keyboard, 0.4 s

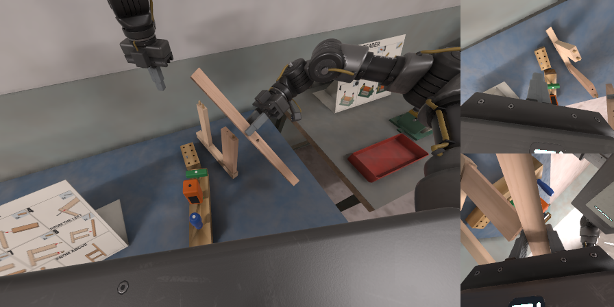R 49 361 330, -70 45 -56, 28 -55 -79, 36. L -214 298 453, 0 100 -1, 98 0 -20, 0. Base. Camera 656, 0 83 56, 100 0 0

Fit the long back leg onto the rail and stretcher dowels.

R> a41 r25 w31 k28 e9 l6 x10
